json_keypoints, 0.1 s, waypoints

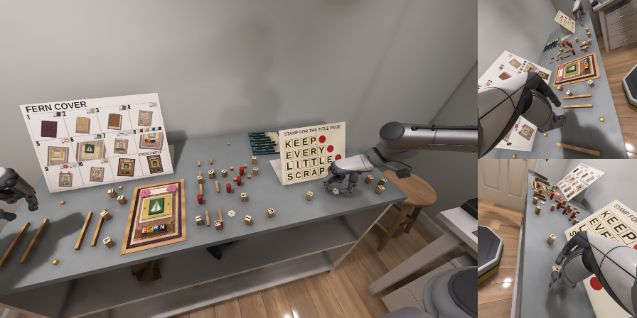R 464 -437 25, -10 9 -99, 51 86 2, 8, tips 17 34 122, 19 67 124, 7 48 70, -11 45 62. L 500 420 153, 0 0 -100, -50 87 0, 11, tips 15 -31 134, 17 -69 136, 7 -47 80, -11 -44 71. Base. Head -13 41. Camera 135 -19 540, 73 -17 -66, -23 -97 0
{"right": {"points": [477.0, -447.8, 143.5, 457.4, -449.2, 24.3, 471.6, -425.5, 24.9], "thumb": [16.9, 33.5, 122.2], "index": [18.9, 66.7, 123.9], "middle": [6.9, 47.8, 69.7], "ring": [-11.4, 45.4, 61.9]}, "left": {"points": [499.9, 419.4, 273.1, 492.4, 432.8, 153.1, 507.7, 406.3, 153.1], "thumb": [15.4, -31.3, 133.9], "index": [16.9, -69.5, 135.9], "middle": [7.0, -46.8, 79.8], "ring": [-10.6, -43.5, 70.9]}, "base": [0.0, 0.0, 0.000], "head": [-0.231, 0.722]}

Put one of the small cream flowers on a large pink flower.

{"right": {"points": [478.4, -446.1, 156.4, 459.8, -444.0, 37.5, 470.1, -426.8, 37.9], "thumb": [16.8, 38.4, 120.4], "index": [19.5, 62.4, 122.3], "middle": [6.9, 47.9, 69.6], "ring": [-11.5, 45.5, 61.9]}, "left": {"points": [499.8, 419.3, 273.2, 492.2, 432.8, 153.2, 507.6, 406.0, 153.2], "thumb": [14.9, -31.2, 133.9], "index": [16.8, -69.3, 135.8], "middle": [6.2, -46.8, 79.7], "ring": [-10.6, -43.4, 70.7]}, "base": [0.4, -0.1, -0.001], "head": [-0.236, 0.722]}
